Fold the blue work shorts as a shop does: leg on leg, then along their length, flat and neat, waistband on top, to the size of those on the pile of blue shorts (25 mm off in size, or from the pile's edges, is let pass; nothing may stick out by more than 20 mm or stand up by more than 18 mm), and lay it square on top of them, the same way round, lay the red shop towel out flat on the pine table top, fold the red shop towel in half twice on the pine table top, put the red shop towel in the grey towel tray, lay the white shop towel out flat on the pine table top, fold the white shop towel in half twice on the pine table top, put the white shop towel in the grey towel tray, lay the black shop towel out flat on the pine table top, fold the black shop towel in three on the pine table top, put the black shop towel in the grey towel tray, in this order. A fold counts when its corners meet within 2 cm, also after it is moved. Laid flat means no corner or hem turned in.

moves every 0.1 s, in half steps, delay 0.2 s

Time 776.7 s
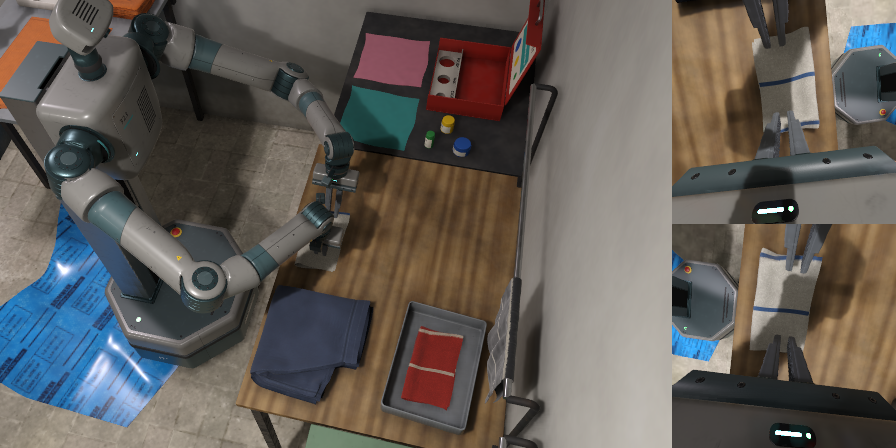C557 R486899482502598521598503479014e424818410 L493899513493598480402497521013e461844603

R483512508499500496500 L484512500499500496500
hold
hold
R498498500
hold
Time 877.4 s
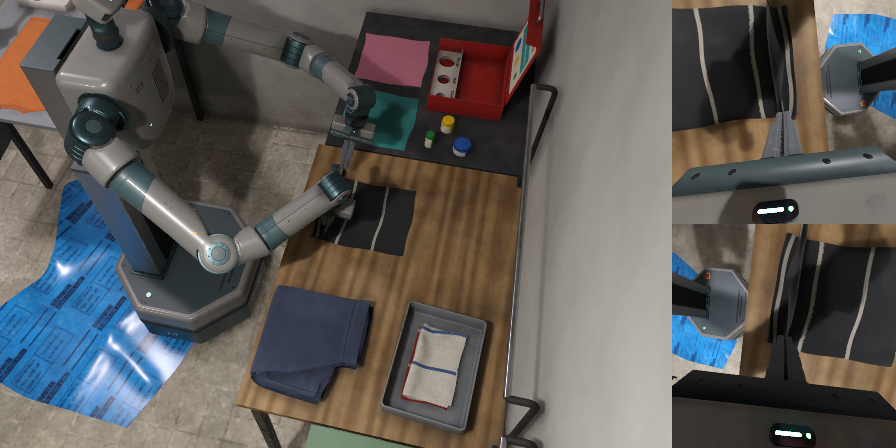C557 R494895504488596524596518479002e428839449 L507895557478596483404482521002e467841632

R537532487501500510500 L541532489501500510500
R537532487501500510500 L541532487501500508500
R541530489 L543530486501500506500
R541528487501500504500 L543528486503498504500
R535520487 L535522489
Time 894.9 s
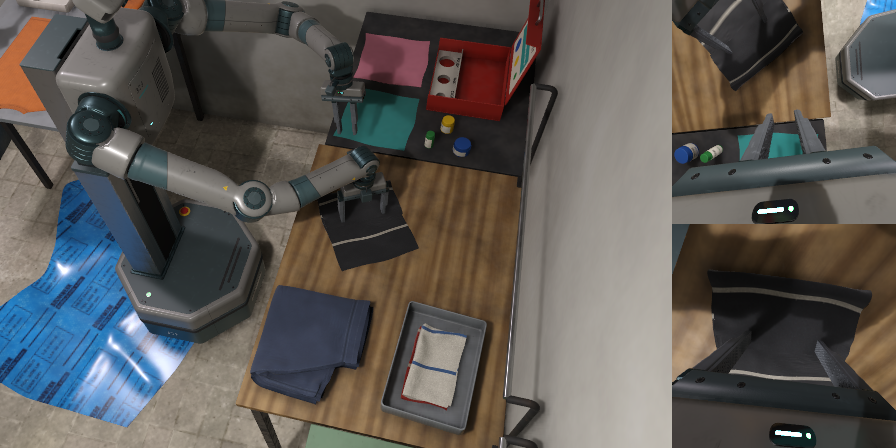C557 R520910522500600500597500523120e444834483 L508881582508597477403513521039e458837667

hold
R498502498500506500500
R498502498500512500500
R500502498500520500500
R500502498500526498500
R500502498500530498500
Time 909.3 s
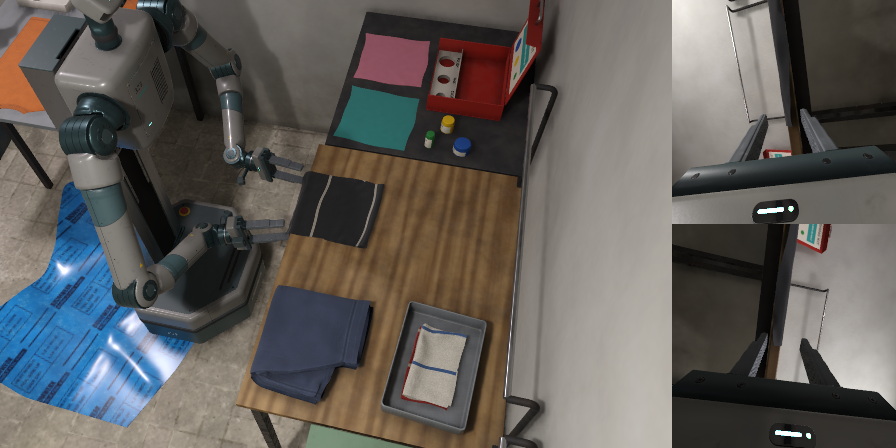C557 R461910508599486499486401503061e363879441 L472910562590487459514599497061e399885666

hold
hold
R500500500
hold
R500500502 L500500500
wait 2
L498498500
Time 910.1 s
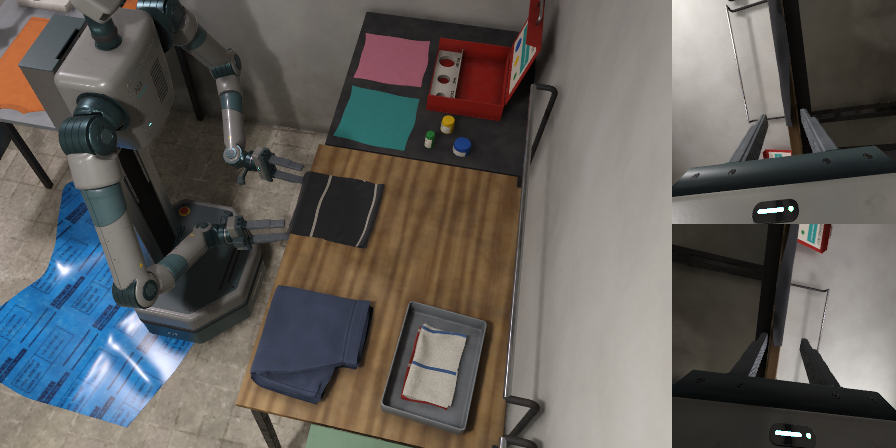C557 R461910508599486499486401503061e363879441 L472910562590487459513599497061e399885666

hold
R498498500500500500494 L498498500500500500494
R500494500 L500494500
R502490502500500500492 L502490500500500500490
R502486502500500502500 L500486500
R498486502501500504492 L498486500501502504493
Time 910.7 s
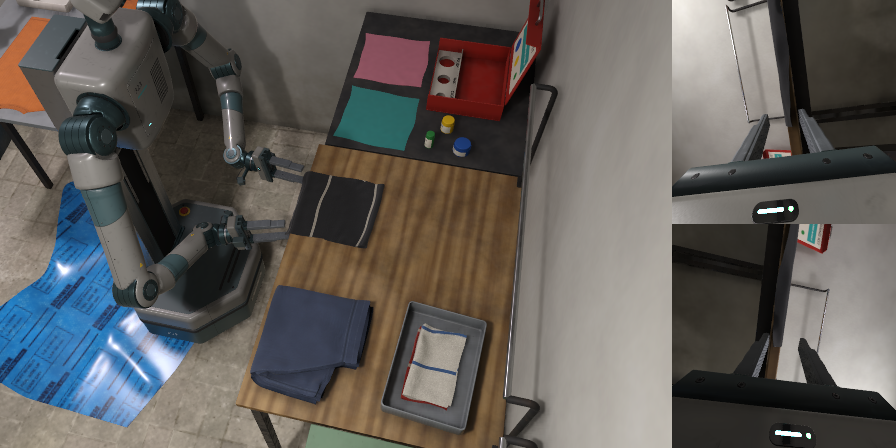C557 R461910508599486499486401503047e363879441 L473910562590487459513599498046e399885666

R494486501501500506500 L496486501
R490488501501500506491 L494488503501500506490
R490488501 L492490503501500506500
R490490501501500504500 L490490503
R492492501 L492492501501500504500
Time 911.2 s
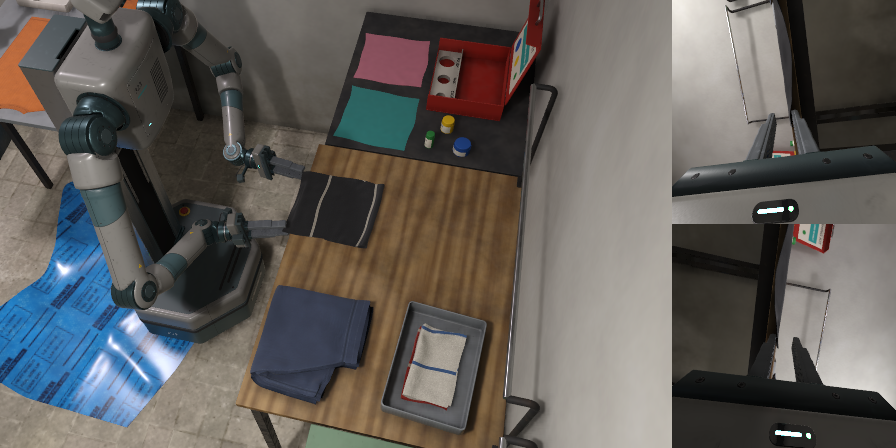C557 R461907509599489499489401502030e362878439 L472907562591489459511599498029e399884668

hold
hold
R498498502
hold
hold
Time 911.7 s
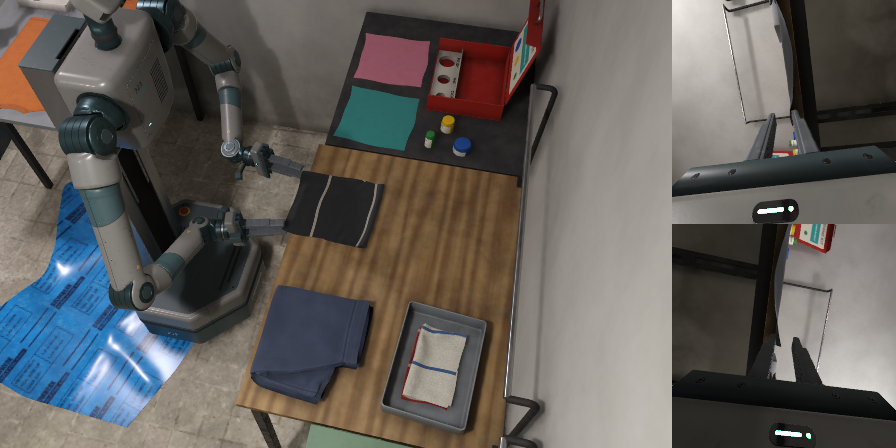C557 R460906509600491499491400502030e361878439 L471906562591492459508600498029e398884669

hold
R500500500500500500497 L502500500
R502500500502500500496 L504500499500500500496
R506500499 L508500499
R506500499 L508500499
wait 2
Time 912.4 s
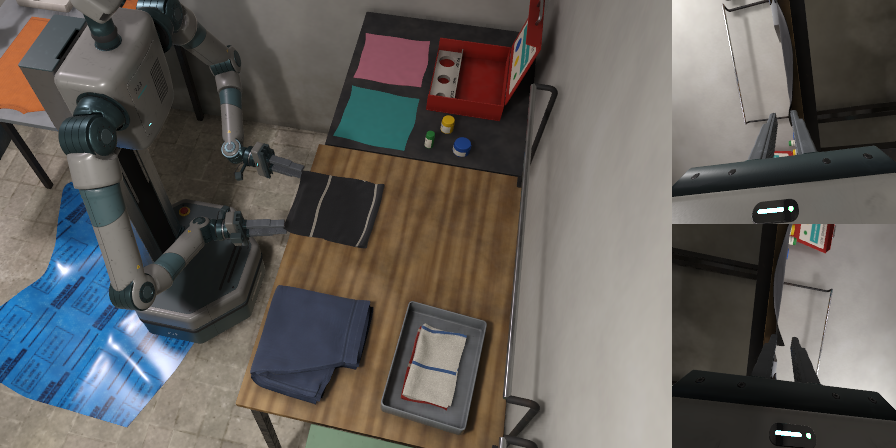C557 R461907509600491499491400501026e362878439 L472907562591492459508600498025e399884668

hold
hold
hold
R498500500498500500495 L498500500500500500495
R498502500498500500490 L498502500500500500490
R498504500 L498504500
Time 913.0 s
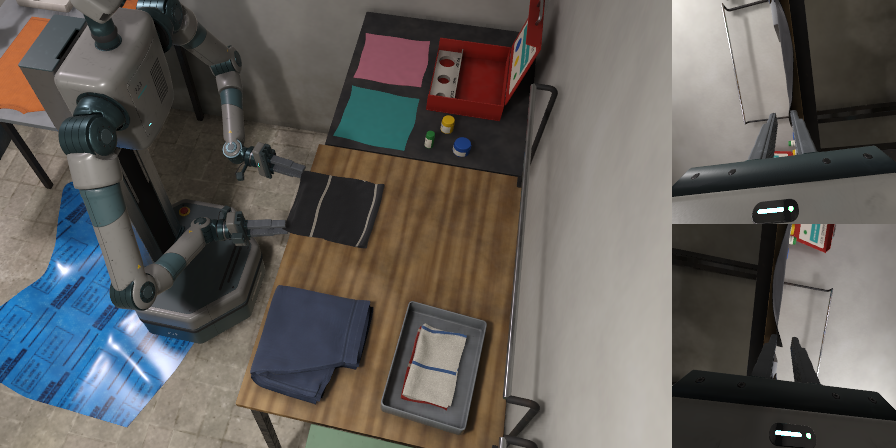C557 R461907509600491499491400501021e362878439 L473907562591492459508600498020e399884668

R500504500500500500494 L498504500500500500495
R500504500 L498504500
R500504500500500500496 L498504500500500498497
R498504500 L498504502
R498504500500500500495 L500504502500500500495
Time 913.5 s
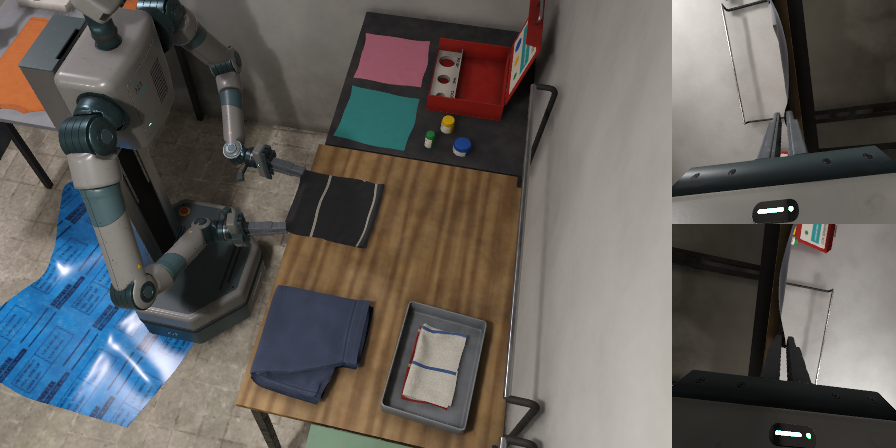C557 R461908509600491499491400502003e362878440 L473908562591492459508600498005e399884668

R498504500 L500504502
R498504500 L500504500
hold
hold
hold
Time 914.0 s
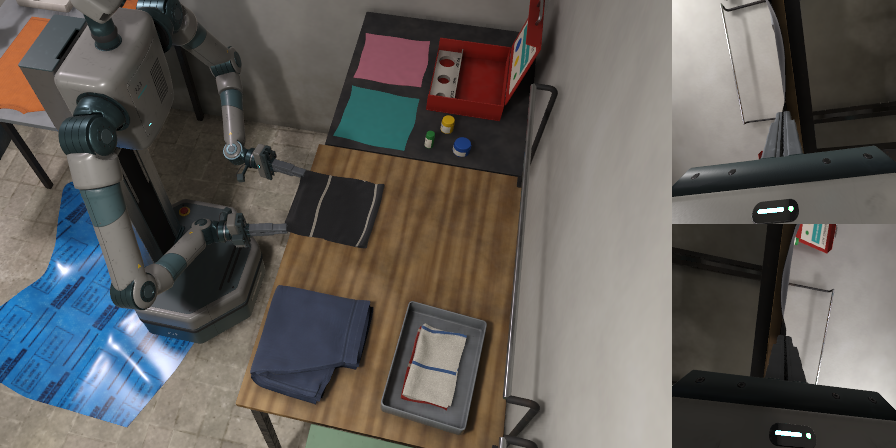C557 R461909509600491499491400502002e362878440 L473909562591492459508600498002e399884668

R496496501501500508500 L494496503503500506500
R490492501504500514500 L490492503504500514500e502492514
R484486502505500524500 L484488504505500524500e499488524
R480482505508500531500 L480482505506500531500e501486526
R481480507509500537500 L478480505507500535500e503484526
R480478505509500537500 L480478505507500537500
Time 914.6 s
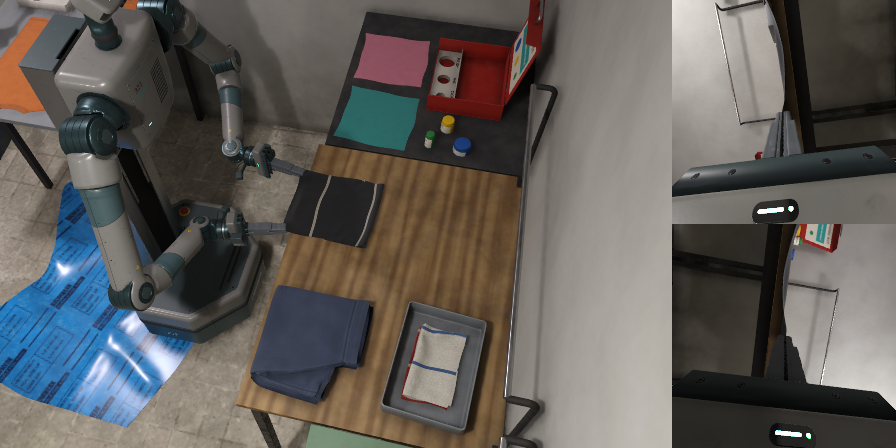C557 R460908509600500499500400500002e360877437 L472908562591500459500600500002e399883671

R484478504509498537500 L482478502507500539500
R486478504507498537500e521474473 L486478502509500539500
R488478504507498539500e529474476 L488478500509500539500
R488480504507500539500e536476481 L490478501509500537500
R490478501509500539500e538476483 L490480501507500539500
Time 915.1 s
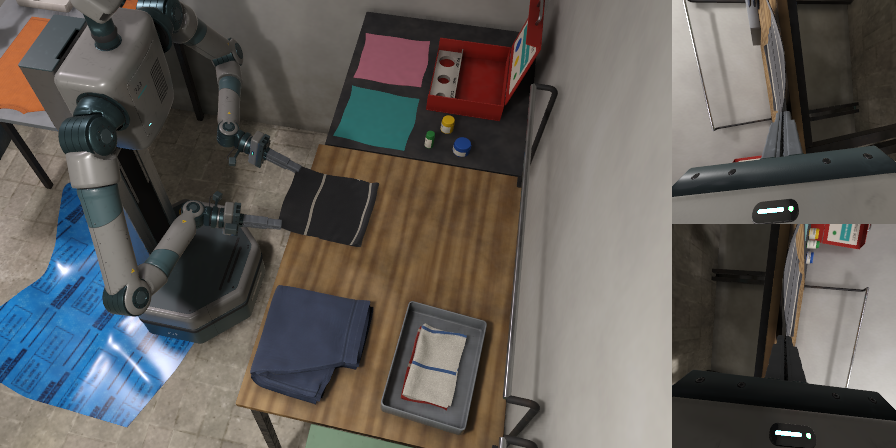C557 R457904510596526500526404494002e362872431 L468904563588527460473596506002e402879674

R490478503509500539500e545474486 L490478501507502539500
R492478503509500539500e551474487 L490478501507502539500
R494476503509500539500e557472490 L494476501509500539500
R500476500507500539500e563468492 L498476500509500539500
R504474499507500539500e569464491 L504474497509500539500
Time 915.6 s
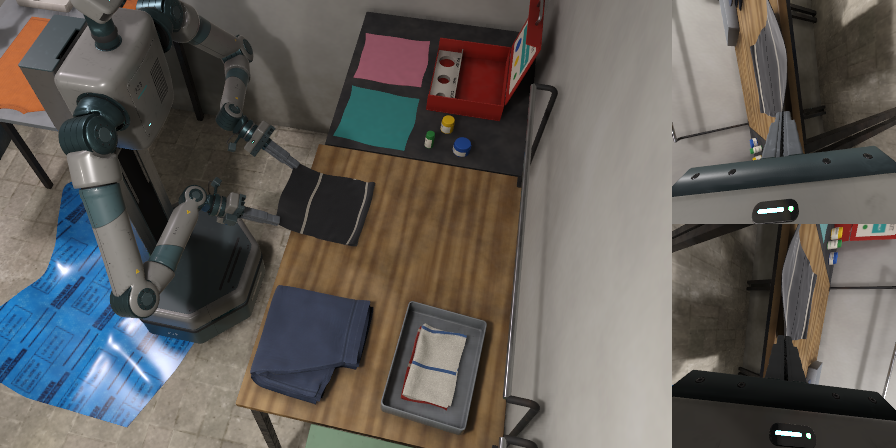C557 R455900510585552502552415488002e371866428 L467900563576552462448585511002e413876672

R512472498507500539500 L512472496509500539500
R520470497509500539500 L520470495509500539500
R526468497509500539500 L527470494509500539500
R529468494509500539500 L531468492509500539500
R529470494507500539500 L533468492507500539500
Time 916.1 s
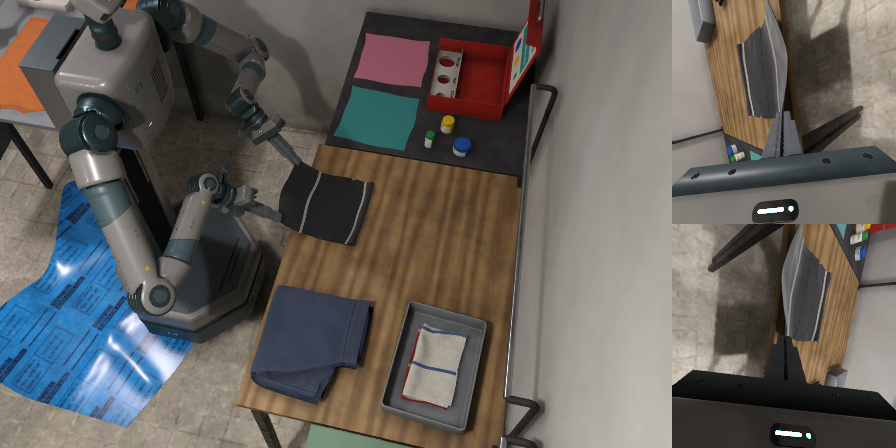C557 R457894509568573506573433484002e386858426 L469894563559573466427566516002e429871665

R531472494509500539500 L533470492507500539500
R531472494509500539500 L533472492507500539500
R531474492509500539500 L533474492507500539500
R533474492509500539500 L535474491509500539500
R533476492509500539500 L537476491509502539500e565446461
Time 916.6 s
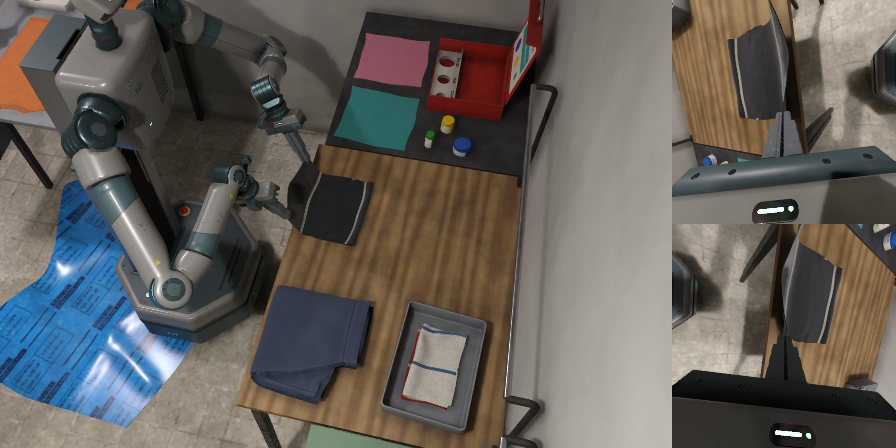C557 R465889508546588511588457480002e399848426 L477889561537588471412543519002e444863657

R535478491509500539500 L539476489509500539500e570434466
R535480491507500537500 L539478489507500537500e569426473
R531482494506500531500 L533482490506500531500e557434476
R526484495505500524500 L525484493503500524500e542448482
L514490496502500514500
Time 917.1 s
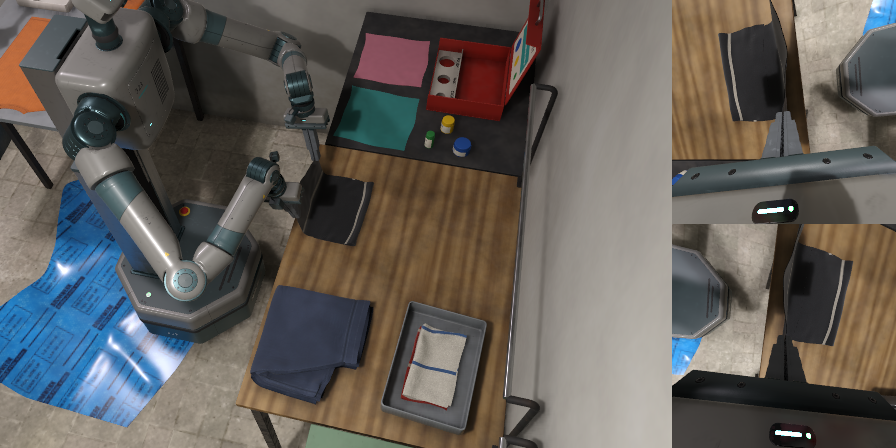C557 R472885506520597517596484478002e411840430 L485885559510597477404516521002e458850650

hold
hold
hold
hold
R500498500500500502500
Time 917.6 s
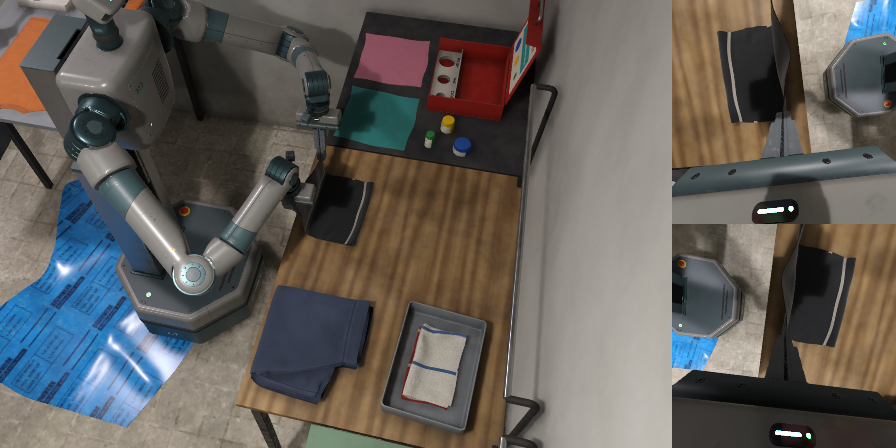C557 R475883505512598518597492478002e413839431 L488883558502598478403507521002e461846648

hold
hold
hold
hold
hold
